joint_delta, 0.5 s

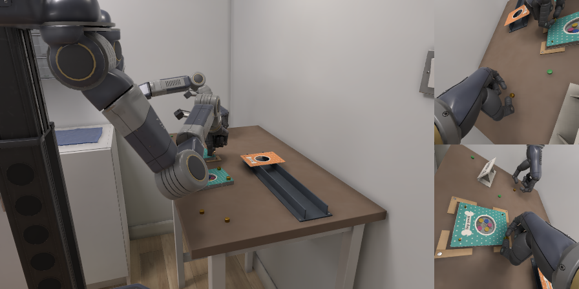R joints 7 36 -65 90 34 -67 -1, 414 117 15, 0 0 -100, 46 89 0, 2, tips 17 34 106, 19 56 108, 7 45 63, -10 44 55, -22 42 51. L joints 72 53 -72 77 79 -73 -56, 498 343 24, 0 0 -100, -64 77 0, 10, tips 17 -29 107, 17 -65 108, 6 -43 74, -10 -40 66, -21 -39 60. Torso joints 606. Base. Camera 166 -839 416, 25 90 -34, 96 -27 -1

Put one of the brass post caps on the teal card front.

R502497498499498503498499t500499500i500500500m500500500r500499501l500500500 L500500500500500500500501t500500500i500500500m500500499r501501500l501500500
